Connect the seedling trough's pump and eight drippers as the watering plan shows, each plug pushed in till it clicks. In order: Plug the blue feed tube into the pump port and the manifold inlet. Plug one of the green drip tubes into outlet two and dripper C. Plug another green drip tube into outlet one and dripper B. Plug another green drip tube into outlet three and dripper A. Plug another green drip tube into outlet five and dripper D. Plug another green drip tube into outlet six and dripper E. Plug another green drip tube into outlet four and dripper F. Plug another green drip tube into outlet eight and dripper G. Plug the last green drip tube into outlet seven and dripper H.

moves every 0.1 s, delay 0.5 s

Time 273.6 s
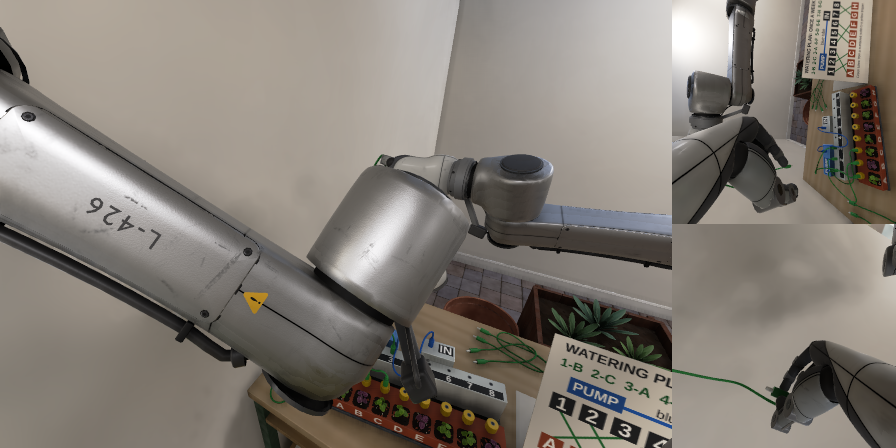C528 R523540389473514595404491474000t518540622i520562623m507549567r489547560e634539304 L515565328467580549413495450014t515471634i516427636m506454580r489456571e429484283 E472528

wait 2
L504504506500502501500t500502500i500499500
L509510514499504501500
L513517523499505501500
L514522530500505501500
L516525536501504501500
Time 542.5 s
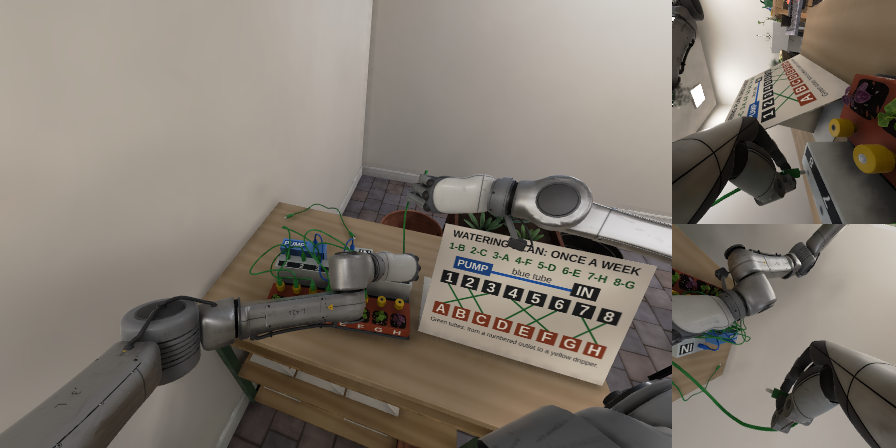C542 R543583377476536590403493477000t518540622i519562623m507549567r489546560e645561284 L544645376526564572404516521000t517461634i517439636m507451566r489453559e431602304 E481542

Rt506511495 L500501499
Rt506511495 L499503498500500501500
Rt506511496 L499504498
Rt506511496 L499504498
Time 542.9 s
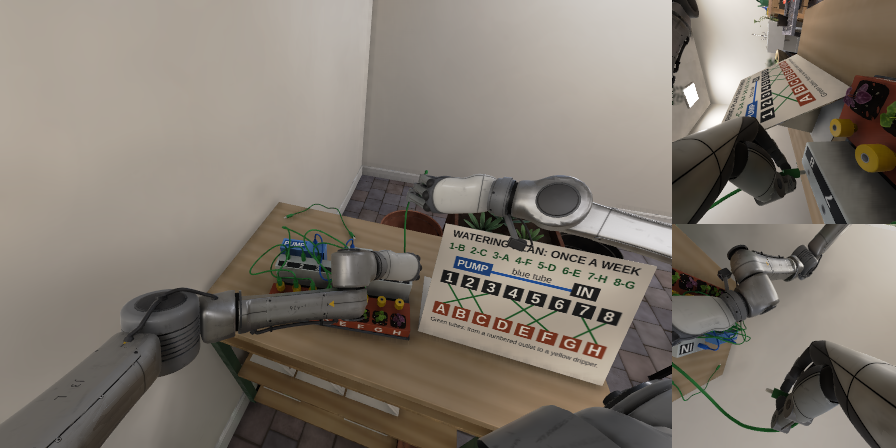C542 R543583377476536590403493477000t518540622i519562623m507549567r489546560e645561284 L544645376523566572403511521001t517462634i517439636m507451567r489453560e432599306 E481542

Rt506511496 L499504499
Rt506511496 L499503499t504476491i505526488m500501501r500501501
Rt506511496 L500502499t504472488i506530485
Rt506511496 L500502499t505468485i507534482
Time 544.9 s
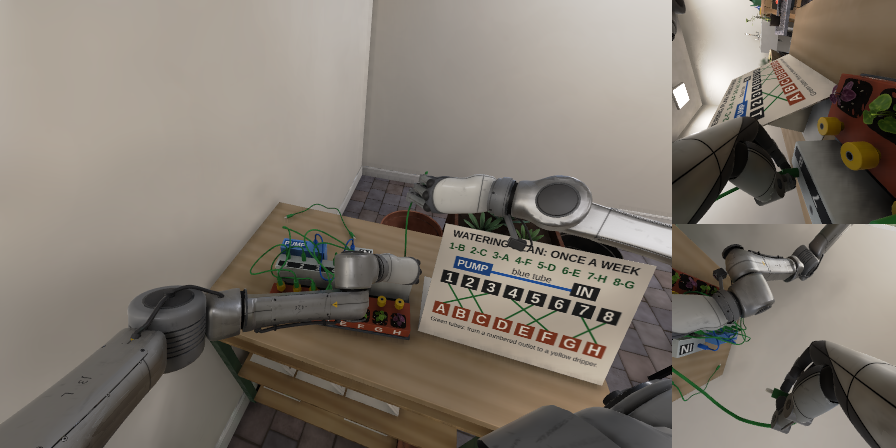C542 R543583377476536590403493477000t518540622i519562623m507549567r489546560e645562285 L544649376521567571403507522000t517460634i517439636m507452568r489454560e434598307 E481542

Rt505511496 L500502499t500500499i500499500
Rt505511496 L500501500t500500499
Rt505511496 Lt500500499i500500499
Rt505511496 Li500499500
Rt505511496 Lt499503500i499496500
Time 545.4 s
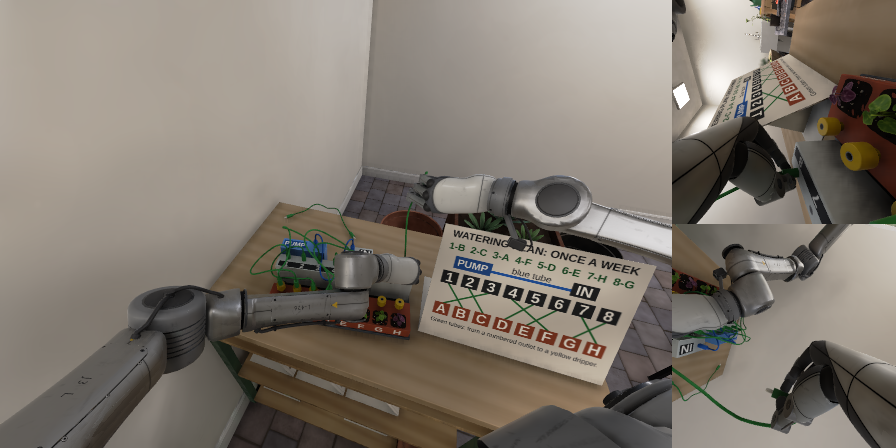C542 R543583377476536590403493477000t518540622i519562623m507549567r489546560e645562285 L544649376521567571403508522000t517461634i518439636m507452568r489454560e434598307 E481542

Rt505511496 Lt499507501i499491500m500500502r500502504
Rt505511496 L498497494t498509501m500501508r500501506
R499502498t505511496 L495496484t499505501m499501505r500501506
R497506497t505511496 L491494473t500502500m499503505r500501506
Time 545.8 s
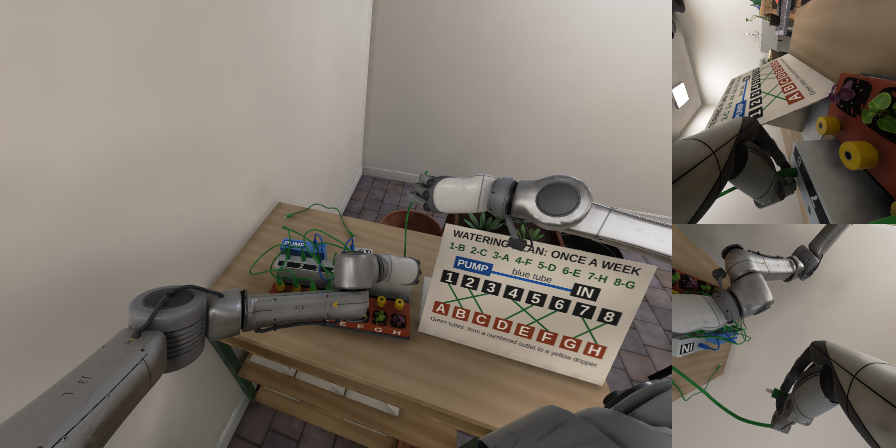C542 R543583377476536590403493477000t518540622i519562623m507549567r489546560e645561284 L544650376521567571403507522003t516463633i517437636m507452568r489454560e434598306 E481542

R494512495t505511496 L488492461m500502504r500501505
R491519493501500500500t505511496 L486490453m500501504
R490527491t505511496 L484490448
R490536489502500500500t505511496 L481489450503499499500m500499502e471517481
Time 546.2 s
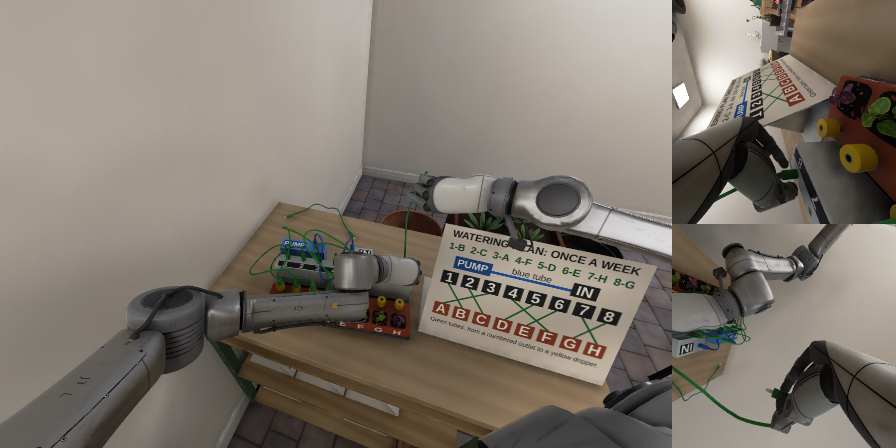C542 R543583377476536590403493477000t518540622i519562623m507549567r489546560e645561284 L544649375521567571403508522014t515471634i517429636m507453573r489455565e433598306 E481542

R490545486503500500500t505511496 L475487458508498498500e470524472
R491552483503500500500t505511496 L470485468513496497500m500499502e471530464
R494554481504500500500t505512495i503487493e478586460 L468484477516495497500e475530460
R496554480504501500500t505513495i503486492e468592447 L468483482517494498500e478527460
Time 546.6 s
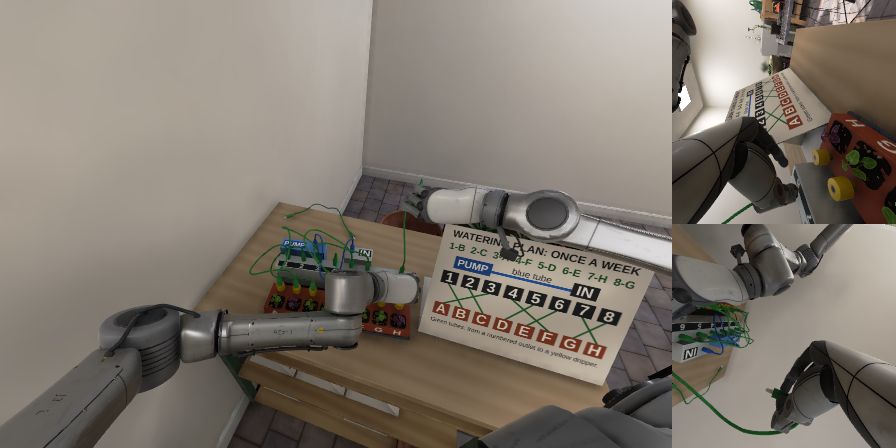C542 R541589375476535591403493477000t518540622i519562623m507549567r489546560e645563285 L539646359521567571403508522014t515471634i516428636m507455577r489456571e424603302 E481542

R495553480503503501500t505512496i502487493e461580445 L468483483517494500500
R491551481501504501500t505514495i502485492e462559454 L466485483518493501500
R487546484499505501500t505513495i503487493 L463487484519493500500
R484540487497506501500t505512495 L462489485520494499500
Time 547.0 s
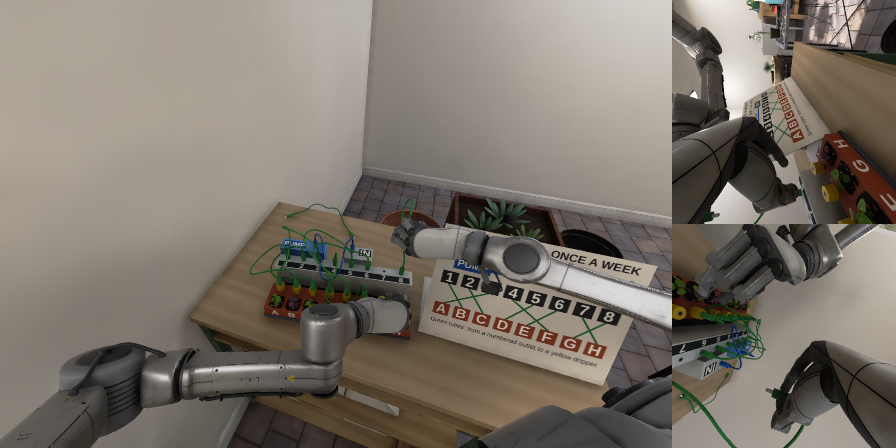C542 R538608370476531592403494477000t518540622i519562623m507549567r489546560e642580281 L528640343520557580402508519014t515471634i516428636m507454579r489456571e411613290 E481542

R485534490497506501500t505516494i502484491 L465491487519495498500
R487530493497504501500t506519492i503480488 L471492490517496498500
R491526495498503501500t506519491i500480487 L479492493513497498500
R494519497t506515493i497486491m500500499r500501499 L487493495509498499500
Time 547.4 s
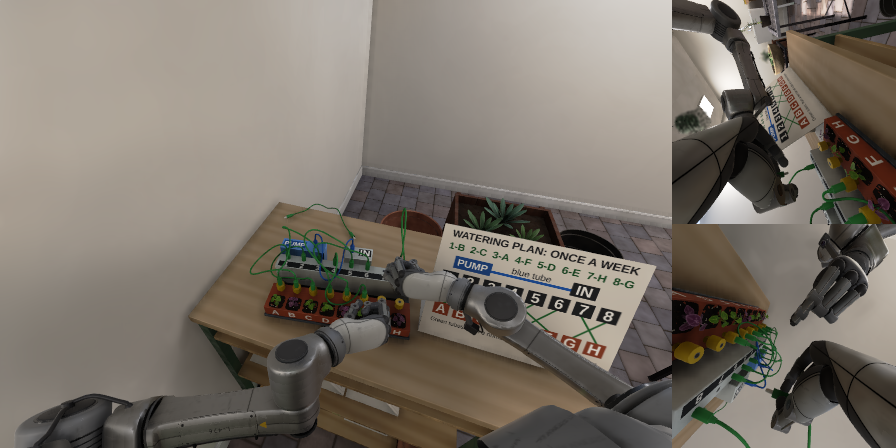C542 R535630363480527594402494481000t518540622i519561623m507549567r489546560e627614260 L515633337513536592401505512014t515471634i516428636m507454580r489456571e402623275 E481542

R498510498499501500500t506512495i501489495
Rt506512495i502490495
Rt506512495m500500501r500500501
R500499499t506512495 L500499499
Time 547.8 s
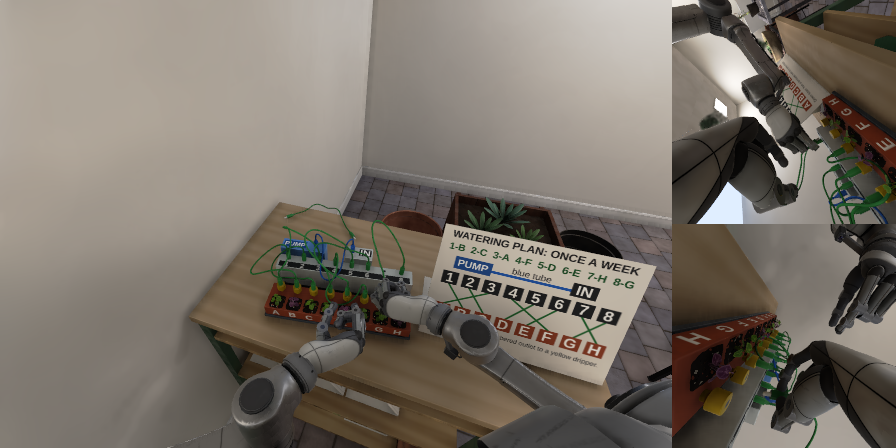C542 R530644360486530594401491488000t518539622i522560623m507549567r489546560e619623253 L502628333508513599400506507014t515471634i516428636m507454580r489456571e396631253 E481542

Rt506512495i501489494
Rt506512495
Rt506512495
Rt506512495
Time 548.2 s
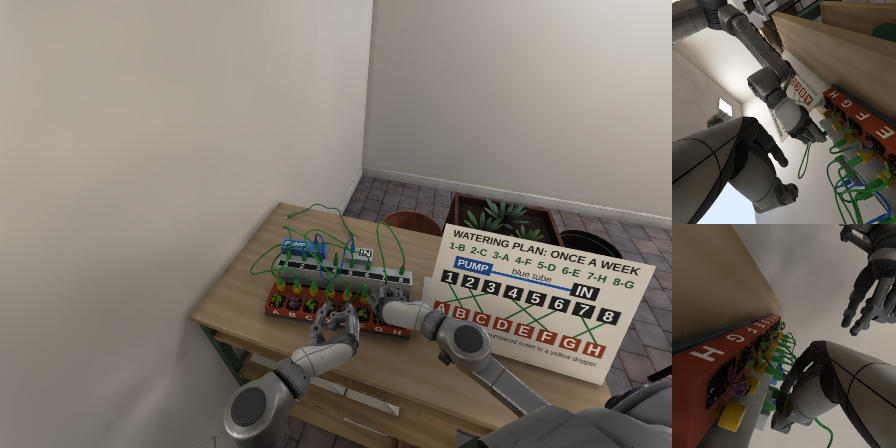C542 R529648360487531594401491489000t518539622i520561623m507549567r489547559e613627250 L499626333507508599400506506014t515471634i516428636m507454580r489456571e396634246 E481542

Rt506512495
Rt506512495
R496501498499499499500t506512495e518486521
R497504497498499496500t506512495e541463548
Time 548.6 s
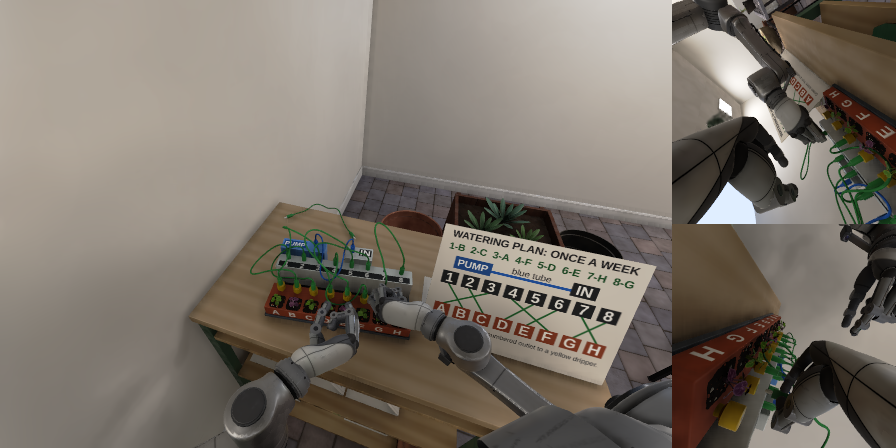C542 R529648360487531594401491489000t518539622i519561623m507549568r489547560e614627250 L499626333506508600400506506014t515471634i516428636m507454580r489456571e396634246 E481542

R502507497498500496500t506514494i502488493r500499500
R503505498t506517492i503485491 L500500500
R500504497499500500500t506515494i502487493
R499503497t506512495i502489495
R500504499t506512495e495505496
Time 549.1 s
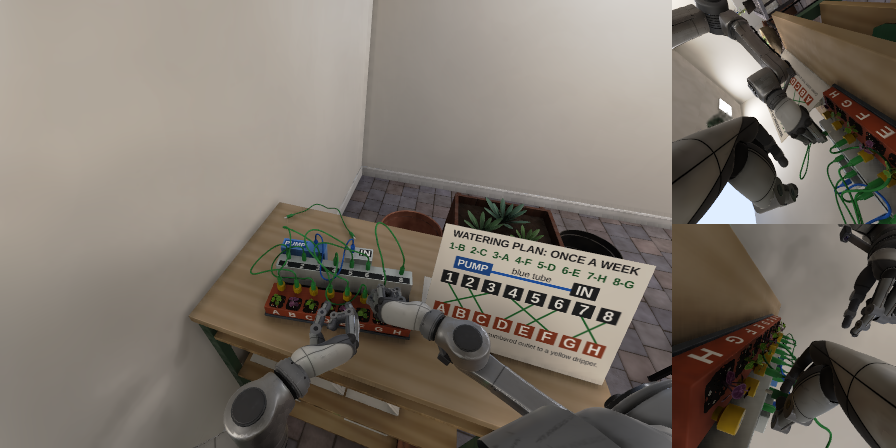C542 R528649360486532594401492489000t518539622i519561623m507549568r489547560e616625253 L499626333506507600400506506014t515471634i516428636m507454580r489456571e396634246 E481542

R500505500t506512495i502490495e494506495
Rt506514494i502487493e495505495
R500502499t507517492i503484491
Rt507521490i504482489
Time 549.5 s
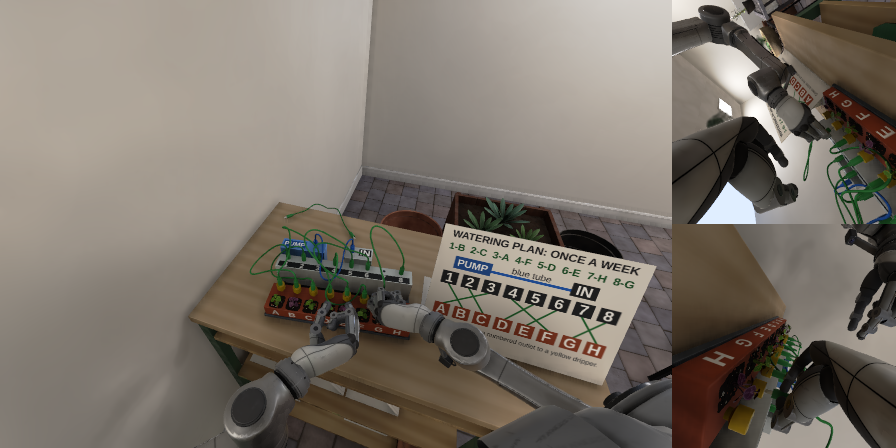C542 R529651359488534593401494489000t518539622i519561623m507549568r489546560e622620259 L499626333506507600400506506014t515471634i516428636m507454580r489456571e396634246 E481542

Rt507523488i505479487
Rt507526486i505477484
Rt507528485i506475483
Rt507528485
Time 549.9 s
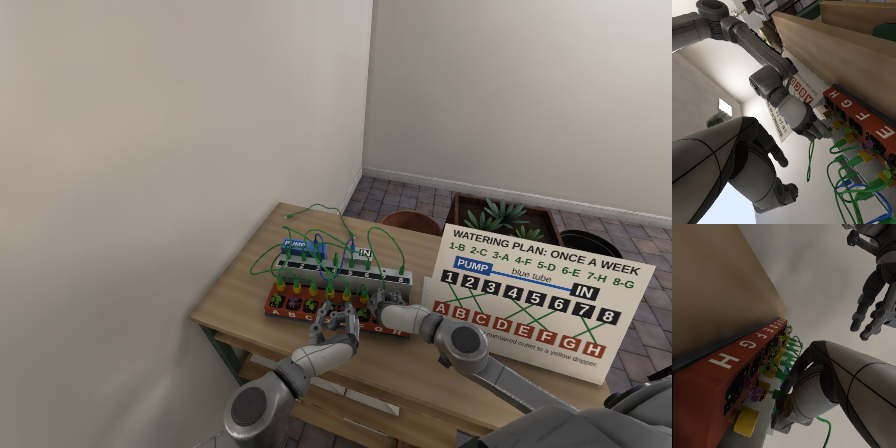C542 R529652359487534593401494489000t518539622i519561623m507549568r489546560e619623256 L499626333506508600400506506014t515471634i516428636m507454580r489456571e396634246 E481542

Rt507528485
Rt507528485
R499502499e495505496
R499504499e490508492
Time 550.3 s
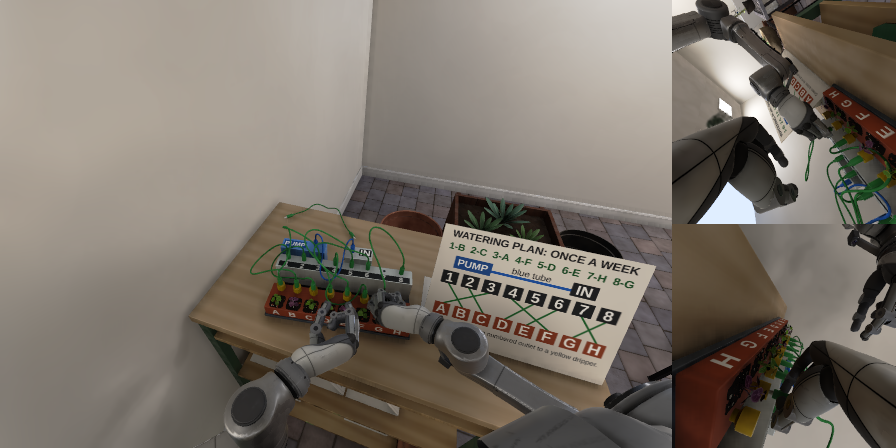C542 R529653359488534593401494489000t518540622i519561623m507549568r489546560e619623256 L499626333506508600400506506014t515471634i516428636m507454580r489456571e396634246 E481542

R499506499e488510491
R499507500e488510491
R499508500e488510492
R499508500e489508492
R499505500e492506495
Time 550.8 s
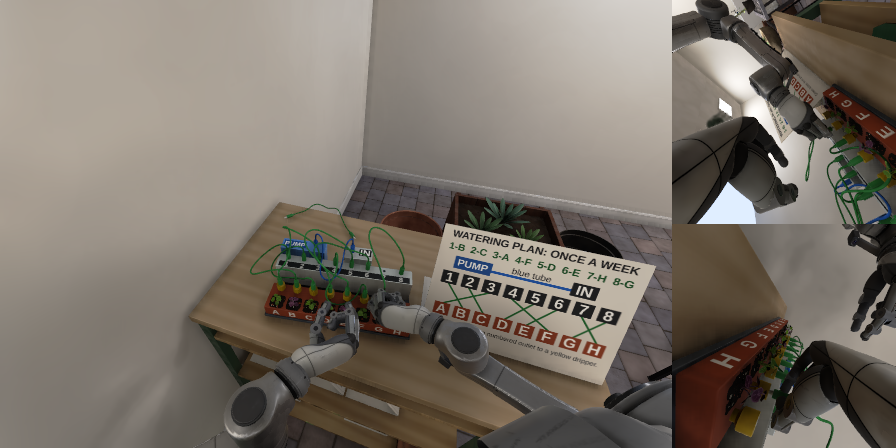C542 R529653359488534593401494489000t518540622i519561623m507549568r489546560e619623255 L499626333506508600400506506014t515471634i516428636m507454580r489456571e396634246 E481542

Re495504497
Rt503527486
Rt503527486
Rt503527486i506475483
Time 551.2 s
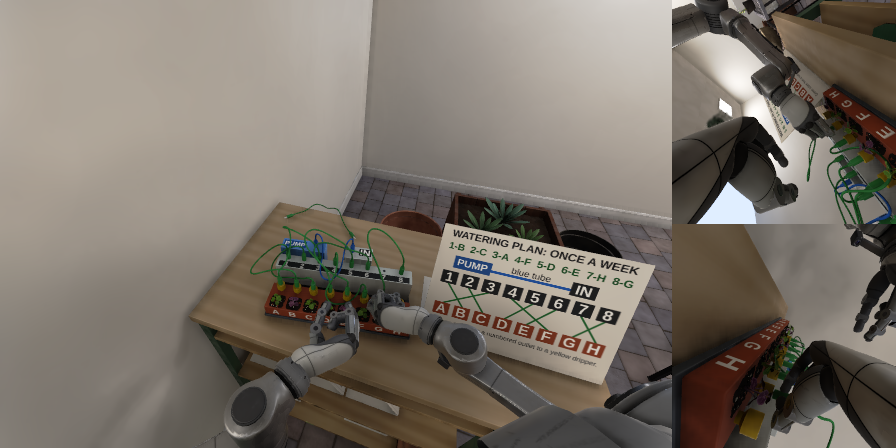C542 R529654359488534593401494489000t518539622i519561623m507549568r489546560e615626253 L499626333506507600400506506014t515471634i516428636m507454580r489456571e396634246 E481542

Rt502520491i504481489
R499503499t500506498i501494497
R499502499t500499500i500501500
R500501500
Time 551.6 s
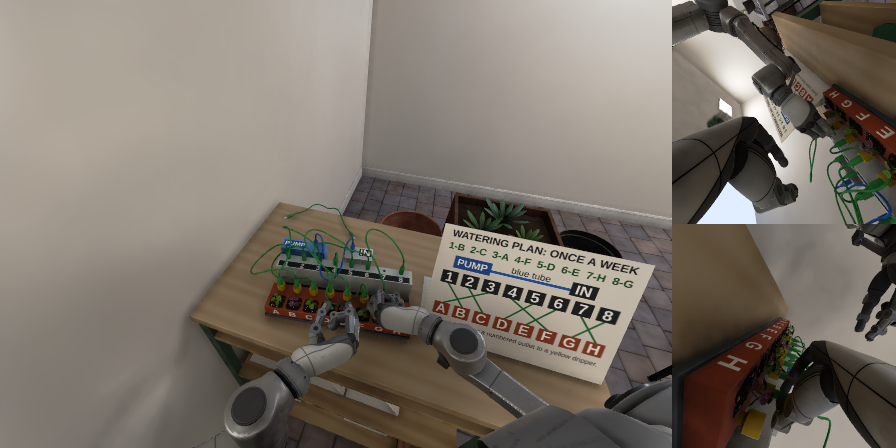C542 R529654360488534593401494489000t518539622i519561623m507549568r489546560e614627252 L499626333506507600400506506014t515471634i516428636m507454580r489456571e396634246 E481542

R500499500t500499500i500501500
Rt500499500i500501500
Rt499497500i499503500
Rt499492500i499509500m500499504r500499504
R499497498t499493500i499510500m500499506r500499506
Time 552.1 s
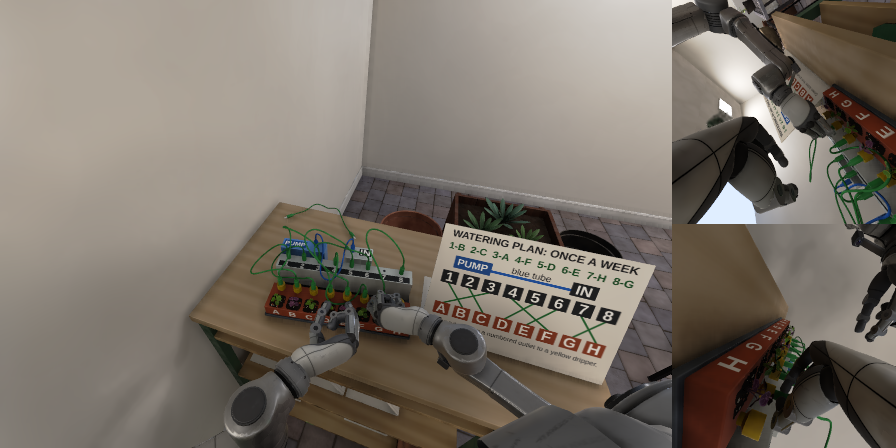C542 R529655359488534593401494489000t518538622i519561623m507549568r489546560e615626252 L499626333506507600400506506014t515471634i516428636m507454580r489456571e396634246 E481542

R500491490501499500500t499496500i499505501m500500506r500499506
R501483482503496500500m500500507r500499506
R501474476505491500500m500499506r500498505
R498466474507487501500m500499505
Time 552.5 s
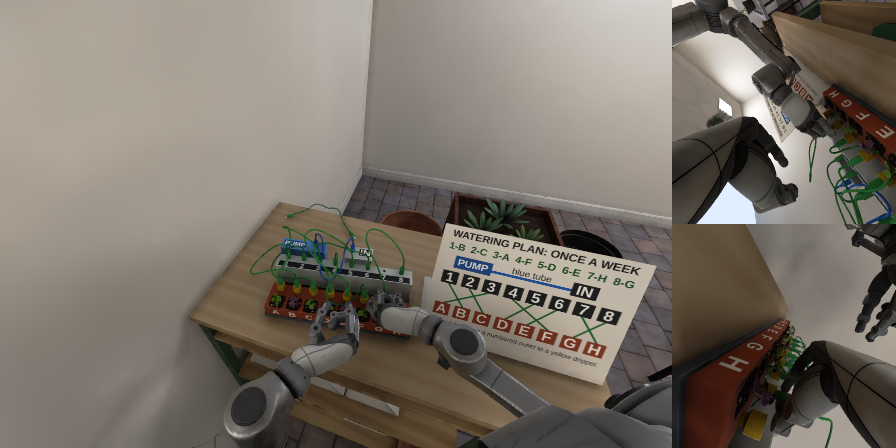C542 R529655359488534593401494489005t517536622i519564623m507549568r489546560e615626252 L499626333506508600400506506014t515471634i516428636m507454580r489456571e396634246 E481542

R496461477508485504500m500500502
R494458482508485506500m500500501
R492454487508485508500
R490452492508486511500
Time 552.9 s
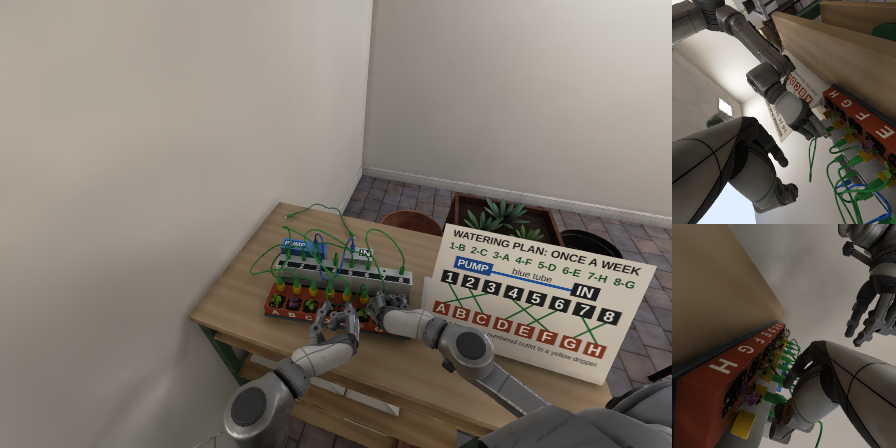C542 R529650354484532593401495485013t516530622i518571624m507548576r489544569e616625249 L499626333506508600400506506014t515471634i516428636m507454580r489456571e396634245 E481542

R487450497507487514500
R485449502505489515500
R482449506503491517500e482517525
R480451510501493518500e477520527
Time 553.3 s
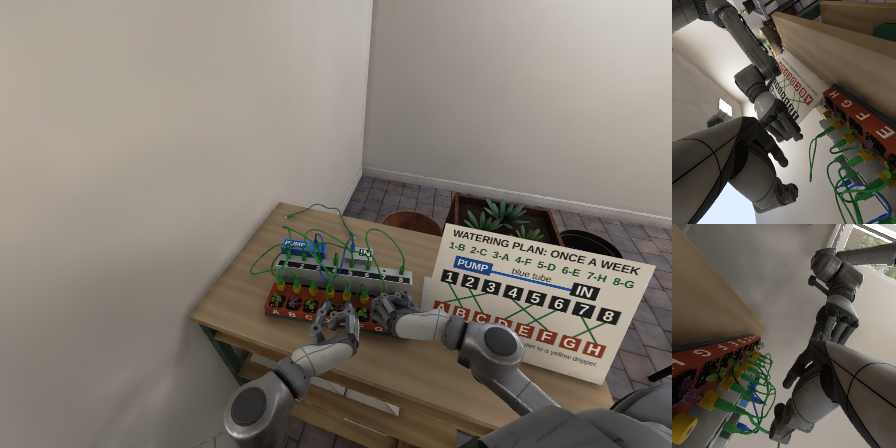C542 R527634346464521591407492465013t516530622i518571624m507547580r489543571e615624240 L499626333506507600400506506014t515471634i516428636m507454580r489456571e396634246 E481542

R477454513499496517500
R476458515497498515500
R476467516495499512500
R477474515494500507500
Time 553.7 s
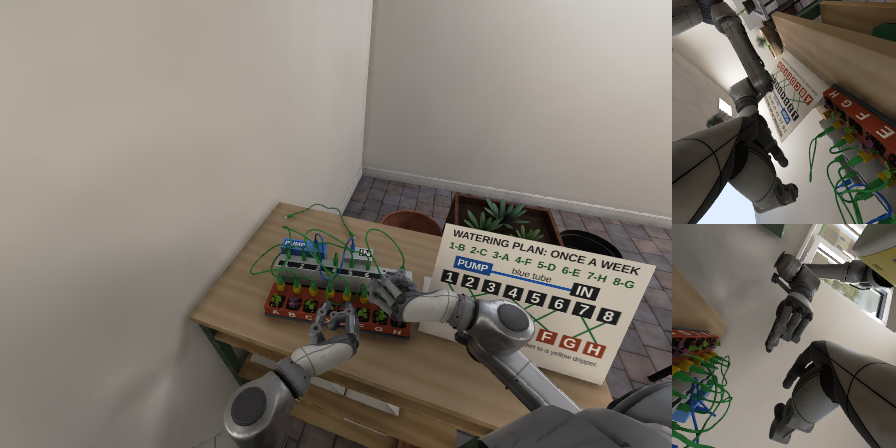C542 R521613345446506584417479448013t516530622i518571624m507547580r489543571e613627245 L499626333506508600400506506014t515471634i516428636m507454580r489456571e396634246 E481542

R480481512493499502500
R486487508493499499500
R493494504496499498500
hold
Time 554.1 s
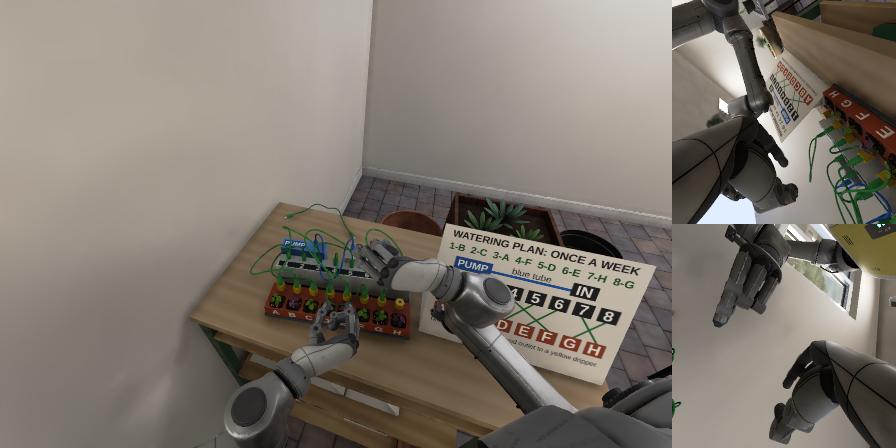C542 R512595351441495581427459445013t516530622i518571624m507547580r489543571e605633257 L499626333506508600400506506014t515471634i516428636m507454580r489456571e396634245 E481542

R499499498
hold
hold
Lt499505501i499493501
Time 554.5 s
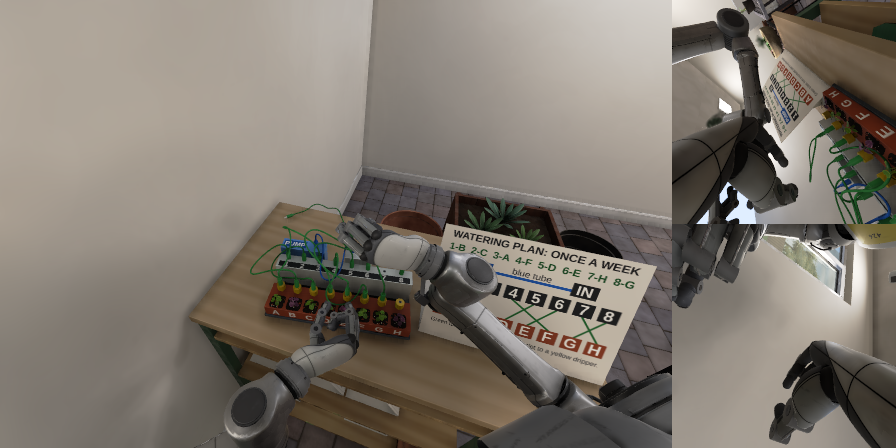C542 R505588356441502581429452449013t516530622i518571624m507547580r489543571e607631272 L499626332506508600400506506014t515471634i516428636m507454580r489456571e396634245 E481542

Lt497517502i499480502
Lt495530501i499468500
Lt495532498i501471498
Lt497522497i501481497
hold
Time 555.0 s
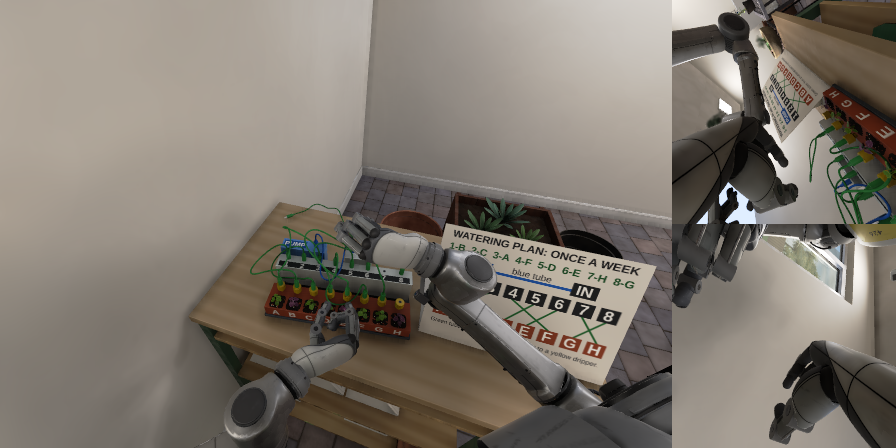C542 R504588356440502580429452449013t516530622i518571624m507547580r489543571e608630274 L499626332506508600400506506014t515471634i516428636m507454580r489456571e396634245 E481542

Li500497499
hold
Lt500501500
Rt499497504i499505505
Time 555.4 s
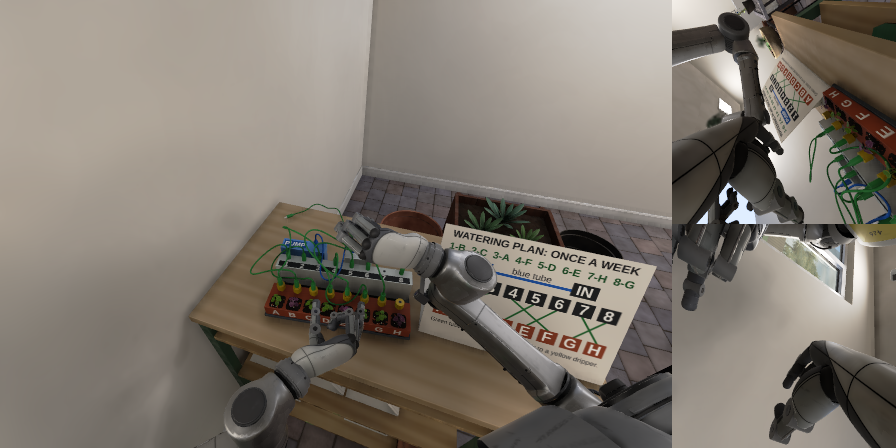C542 R504588356440502580429452448013t516530622i518571624m507547580r489543571e608630274 L499626332506508600400506506058t510499636i516396636m507453580r489456571e396634245 E481542

Rt497485511i498519511
Rt494470512i498528511
Rt494466506i500530505
hold
Ri501511498
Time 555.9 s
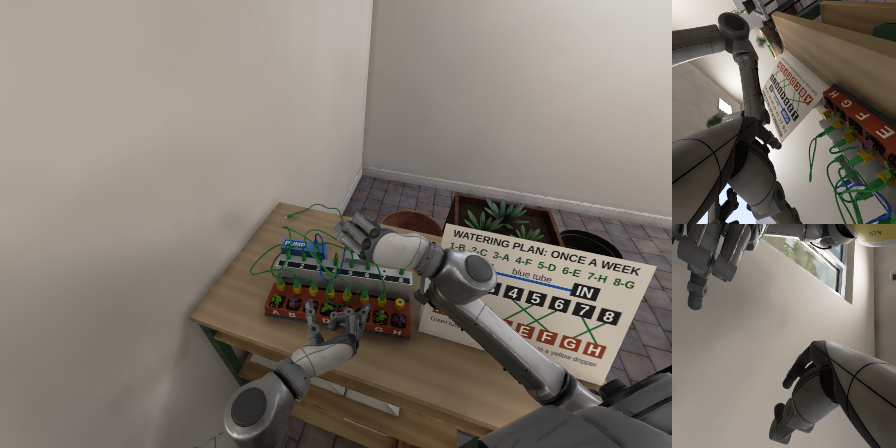C542 R504588356440502580429452449013t516530622i518571624m507547580r489543571e608630274 L499626332506508600400506506072t509510633i516389635m507453580r489456571e396634245 E481542

Rt499495499
hold
B500500499
B500500495
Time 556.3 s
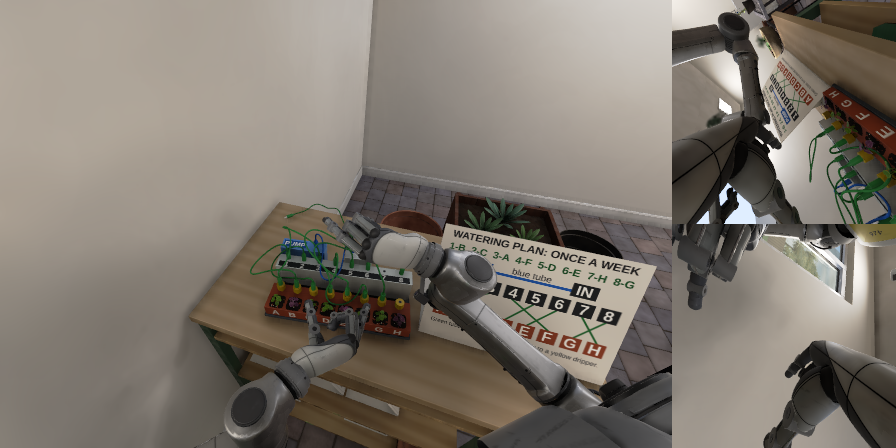C542 R504588356440502580429452448062t510498635i516606636m507547580r489543571e608630274 L499626332506508600400506506073t509510633i516389635m507453580r489456571e396634245 E481542

B500501487
B500503477
B501504467
B501504459
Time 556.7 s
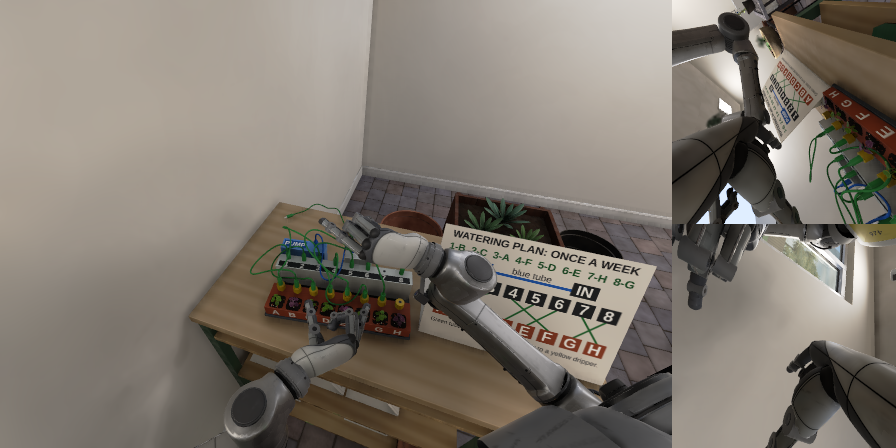C542 R504588356440502580429452448074t509490633i516612634m507547580r489543571e608630274 L499626332506508600400506506073t509510633i516389635m507453580r489456571e396634245 E481542

B501505451
R500499499 B501506443
B501506435
B502507429
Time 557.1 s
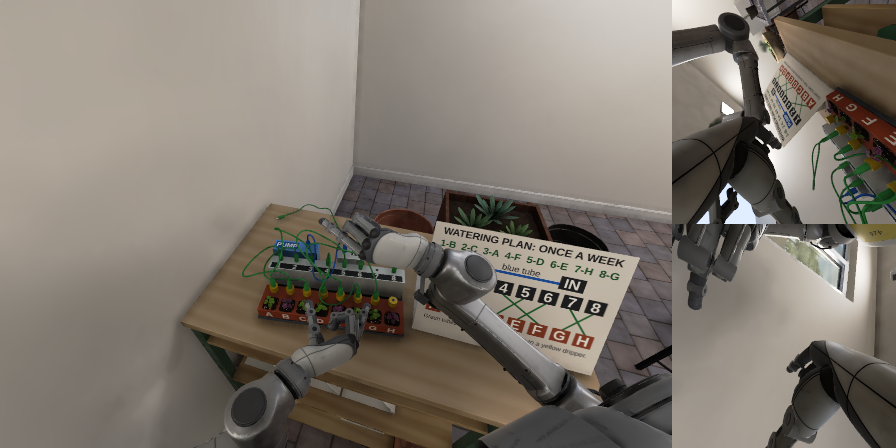C542 R504588356440502580429452449074t509490633i516612634m507547580r489543571e607630275 L499626332506508600400506506073t509510633i516389635m507453580r489456571e396634244 E481542

B502508424
B502508420
B502508417
B502509415
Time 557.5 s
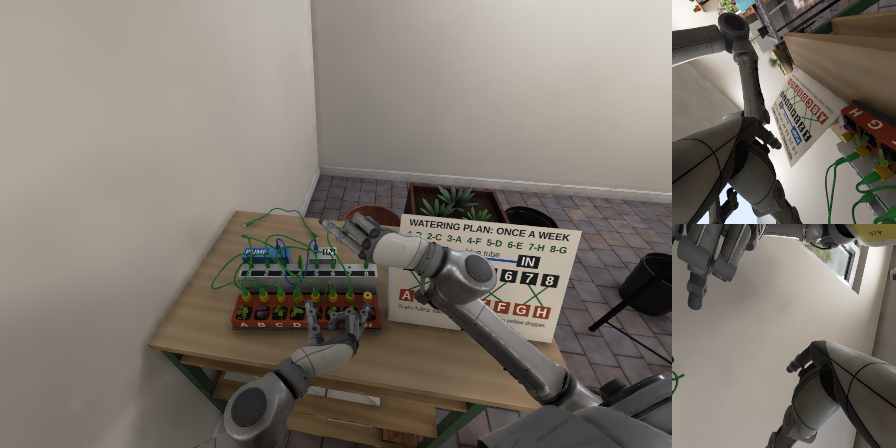C542 R504588356440502580429452448074t509490633i516612634m507547580r489543571e607630277 L499626332506508600400506506073t509510633i516389635m507453580r489456571e396634243 E481542

B502509414
B502508414
B502508414
B502508416
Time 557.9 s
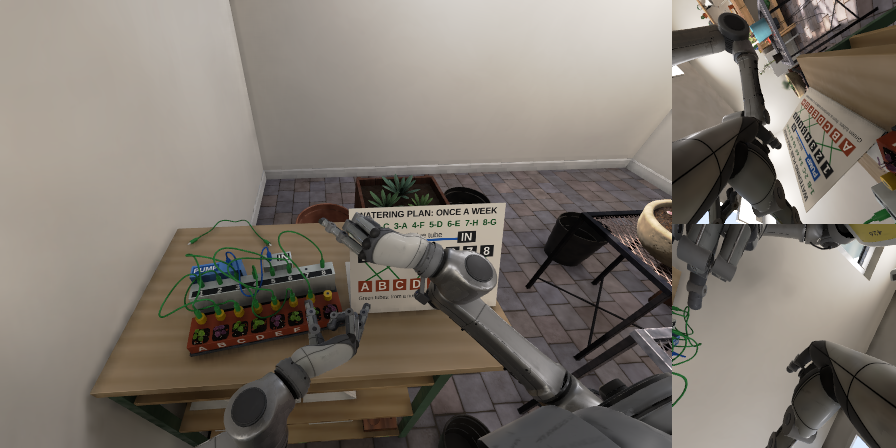C542 R504588356440502580429452448074t509490633i516612634m507547580r489543571e607630278 L500626333506508600400506506073t509510633i516389635m507453580r489456571e396634242 E481542

B502508420
B501508425
B501507430
B501507436
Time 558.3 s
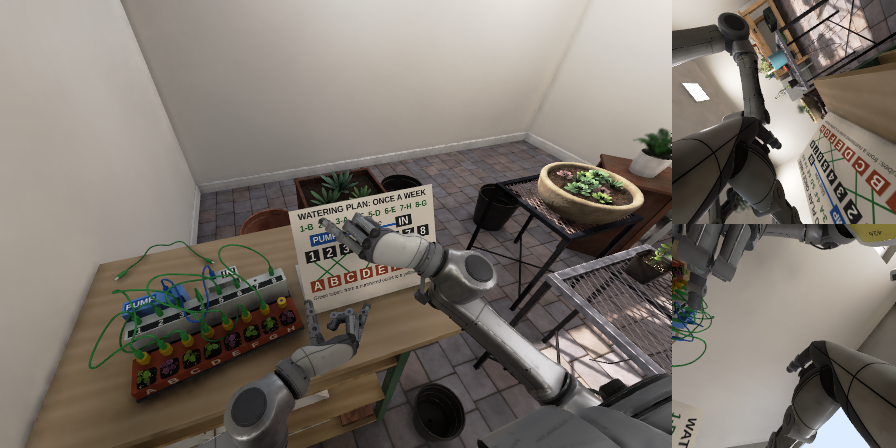C542 R504588356440502580429452448074t509490633i516612634m507547580r489543571e607630278 L500626333506507600400506506073t509510633i516389635m507453580r489456571e396634242 E481542

B502506443
B501505450
B501504459
B500503468
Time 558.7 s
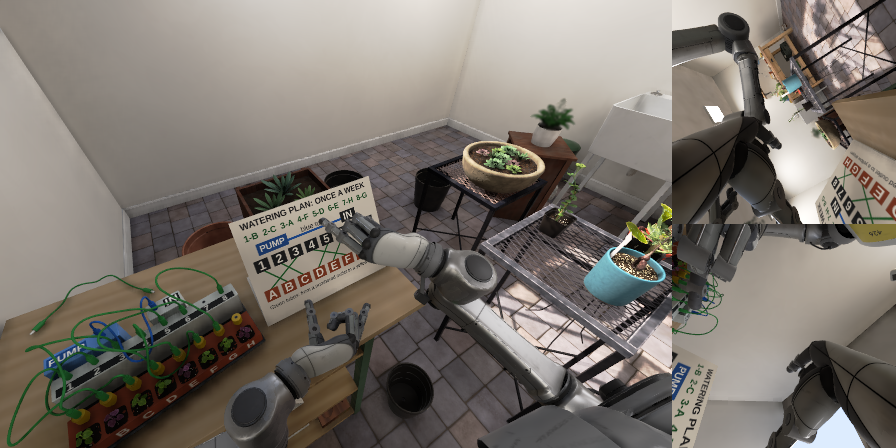C542 R504588356440502580429452448074t509490633i516612634m507547580r489543571e607630277 L499626332506508600400506506073t509510633i516389635m507453580r489456571e396634243 E481542

B501502477
B500501486
hold
hold
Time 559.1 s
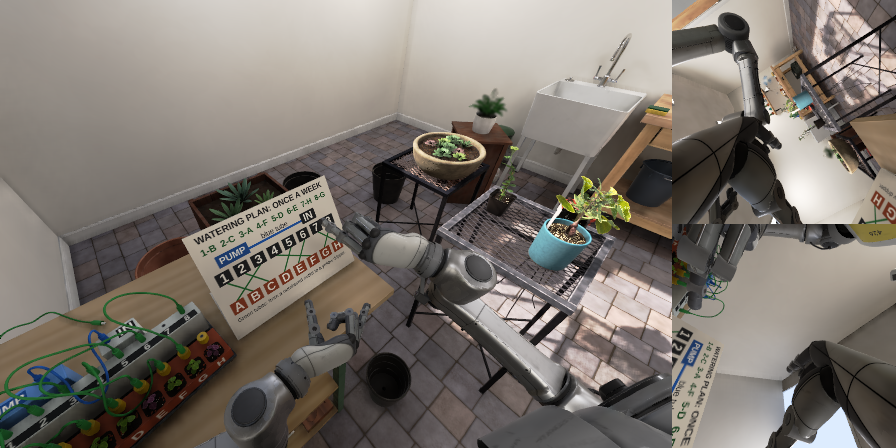C542 R504588356440502580429452448074t509490633i516612634m507547580r489543571e607630276 L499626332506508600400506506073t509510633i516389635m507453580r489456571e396634244 E481542

hold
hold
hold
E514500
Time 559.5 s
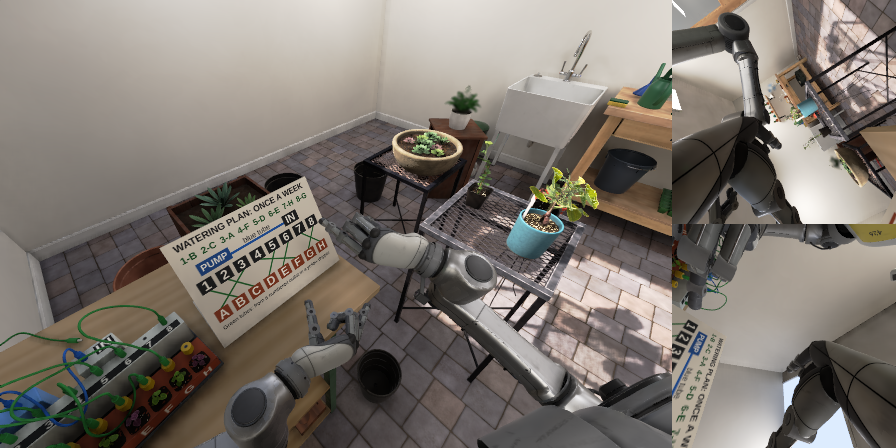C542 R504588356440502580429452448074t509490633i516612634m507547580r489543571e608630275 L499626332506508600400506506073t509510633i516389635m507453580r489456571e396634245 E481542

E541500
E576500
E606500
E623500
E622500
E603500
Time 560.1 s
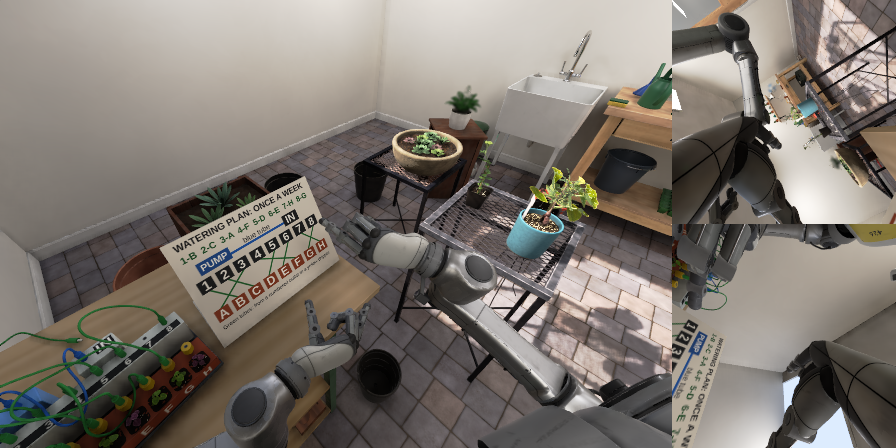C542 R505588356441502581428452449074t509490633i516612634m507547580r489543571e608630273 L500626332507508599400506507073t509510633i516389635m507453580r489456571e396634246 E482542

E569500
hold
hold
hold
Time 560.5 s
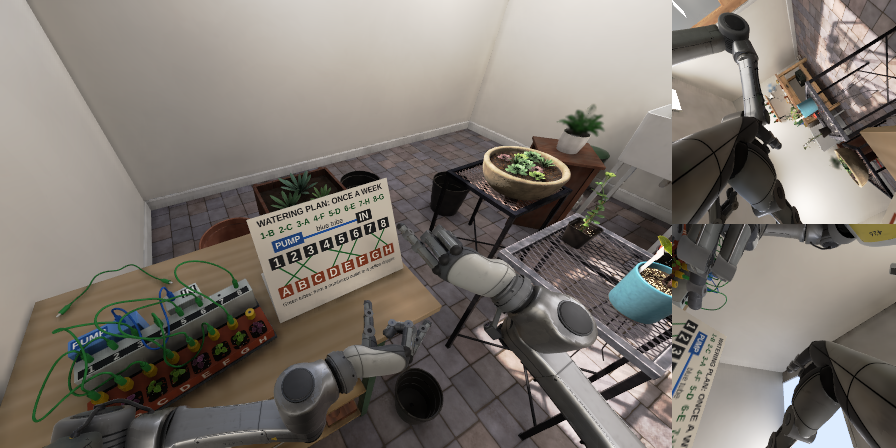C542 R548588346474502597415452478074t509490633i516612634m507547580r489543571e615630232 L535626325542508590409506542073t509510633i516389635m507453580r489456571e407634282 E503542

hold
hold
hold
L495491505498496501500t500499500i500501500
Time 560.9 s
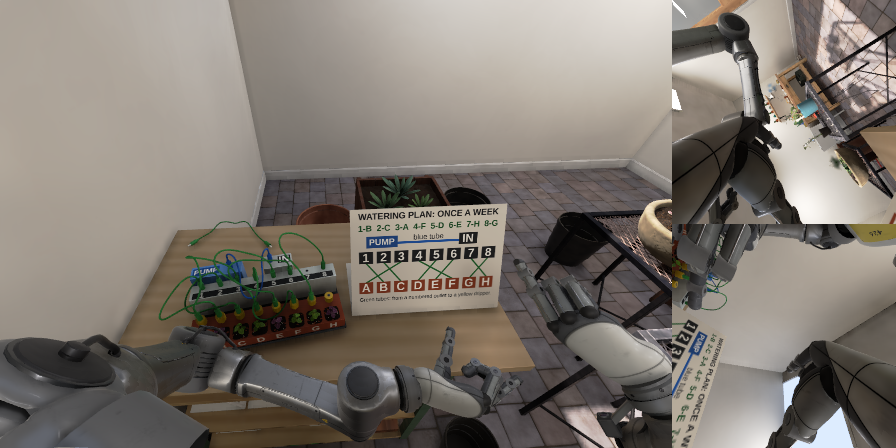C542 R584588321509502600413452509074t509490633i516612634m507547580r489543571e606630191 L565626307571508570430506571073t509510633i516389635m507453580r489456571e429634311 E523542

L491482512495491501500t501496501i500504501
L486476520493487502500t501492501i500507501
L481474525492484502500t502490500i500507499
L478474530492483502500t501492500
L477475533491482502500i500503498
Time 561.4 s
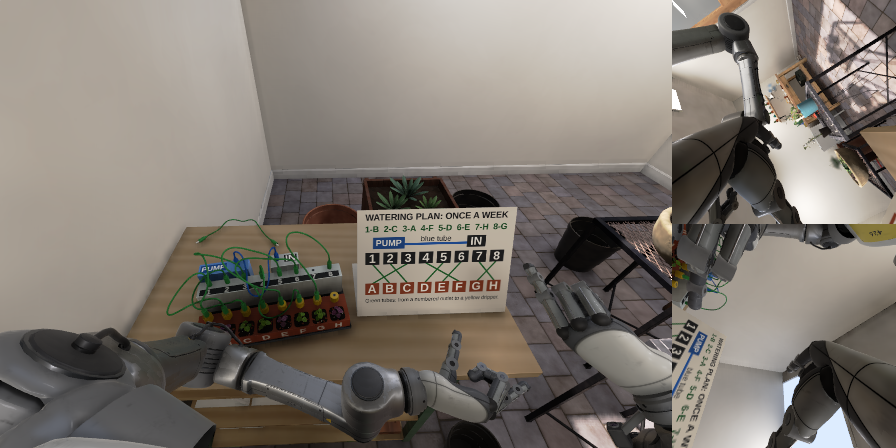C542 R585588320511502599413452511074t509490633i516612634m507547580r489543571e605630190 L566626306572508569431506572072t509510633i516390635m507453580r489456571e431634313 E524542

L475477536490482501500t501497499i500504499
L474478537490483500500t501494499i500507496e501495507
L473480539489483500500t502491496i500510493
L472481541489483499500t503490492i500510490
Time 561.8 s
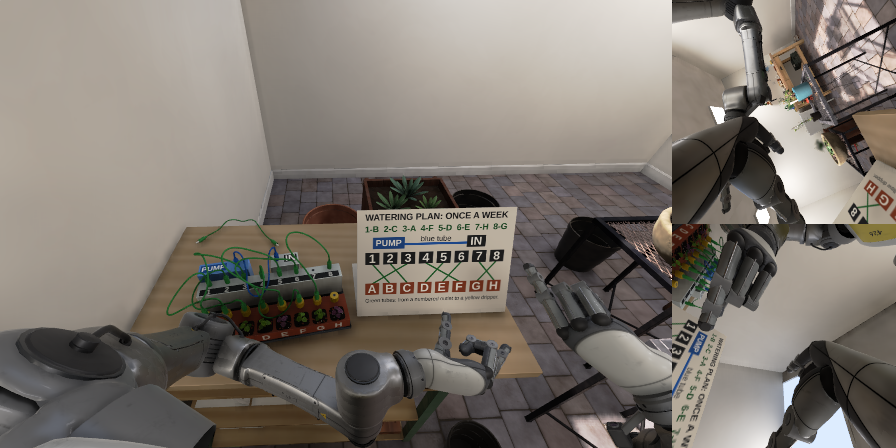C542 R585588320511502599413452511074t509490633i516612634m507547580r489543571e605630190 L559617316558517580419511557056t510500636i516401637m507453580r489456571e432631316 E524542

L471484542488484498500t502490490i500509492
L470485543488484497500t502491492i500509495
L469487545487485496500t502490496i501509499
L468490545486486496500t502492499i501505500e485488510
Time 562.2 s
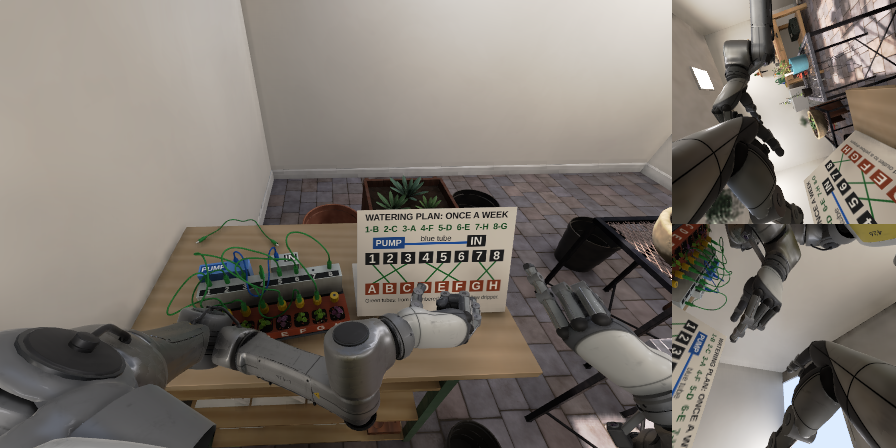C542 R585588320511502599413452511074t509490633i516612634m507547580r489543571e605630190 L549609331538530587408516535047t511494633i517408633m507453580r489456571e431630319 E524542

L467492545486487496500i501505500e481486510
L466494545486488495500t501496500i501505500e479486508
L466496545485489494500t500497500i500504500e476486506
L465499545485489494500t501496500e475486505
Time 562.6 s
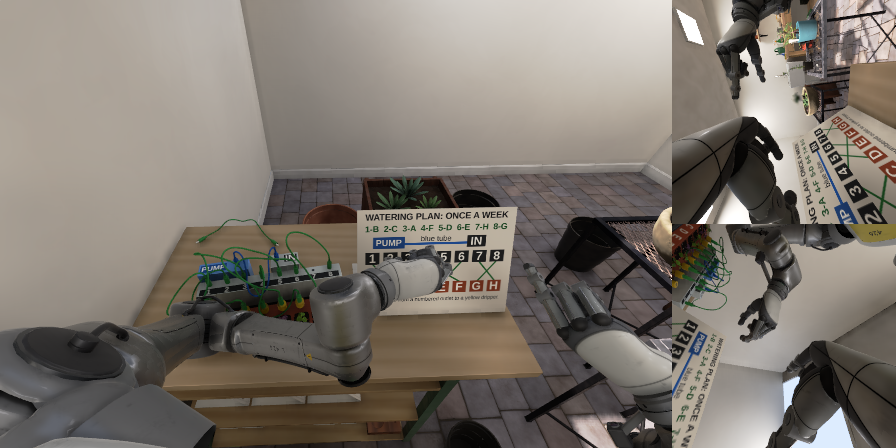C542 R585588320511502599413452511074t509490633i516612634m507547580r489543571e606630190 L536603348520545587403523511027t514481623i517421624m507453580r489456571e429627322 E524542

L464501545485490494500t500498499i500503499
L464503544485491494500t500492498i501508497m500500498r500500498
L464505543484492493500t500499500i500501500m500499500r500501500
L464507542484493493500t500500501i500497501
